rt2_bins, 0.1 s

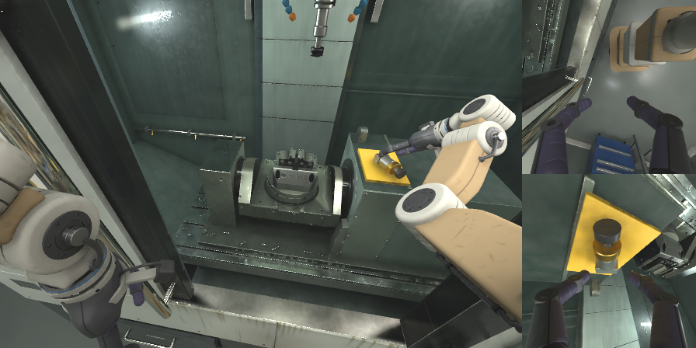R 545 -558 1229, 61 13 -78, -3 99 14, 56, tips 0 -37 146, 0 36 147. L 264 129 1232, 0 0 -100, -100 -2 0, 52, tips 0 35 146, 0 -34 147. Base. Head -15 40. Camera 98 -24 1627, 74 -20 -64, -26 -97 0

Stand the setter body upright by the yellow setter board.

0 128 128 122 127 129 128 142 128 128 128 128 128 128 128 128 128 128 128 128 149 128 128 128 128 128 128 128 128 128 128 128
